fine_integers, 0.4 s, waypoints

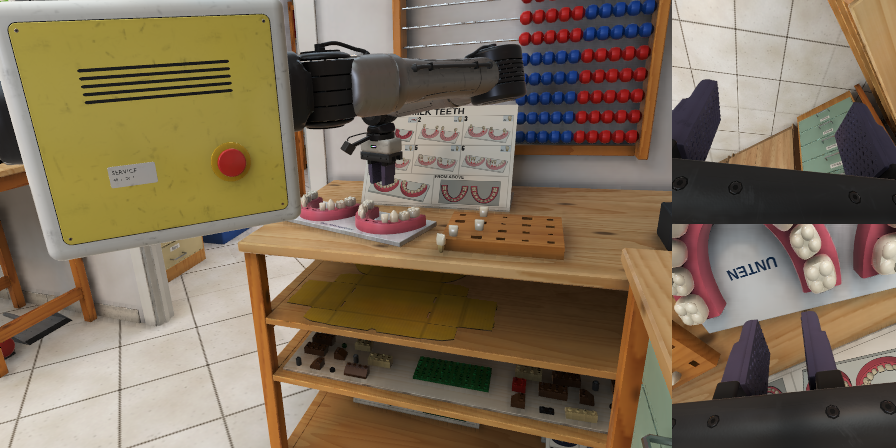R 409 -508 901, 0 0 -100, 92 38 0, 29. L 449 15 1140, 0 0 -100, 0 -100 0, 94. Base. Camera -673 18 1196, 89 -32 -32, -36 -93 -6
40932,-50752,90093,17447,26109,15,2885,44853,1535,114032,31404,6,-6,9400,0,0,0

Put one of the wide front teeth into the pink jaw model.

33322,-61108,89352,24475,19696,-6,2885,44857,1534,114033,31414,6,-7,9400,-2,1,0
